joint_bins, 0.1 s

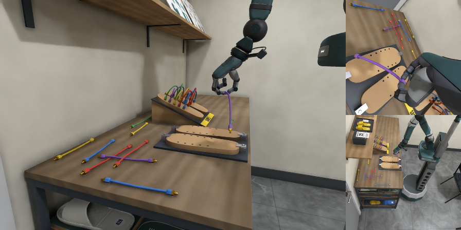R joints -10 30 141 -21 -23, 427 62 194, -5 -25 -97, 87 47 -17, 3, tips 17 32 106, 19 55 108, 7 45 63. Torso joints 806. Base. Camera 219 822 307, 48 -84 -25, -87 -50 1

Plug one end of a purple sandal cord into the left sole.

134 139 125 114 121 0 128 128 128 128 128 128 128 128 129 128 128 128 128
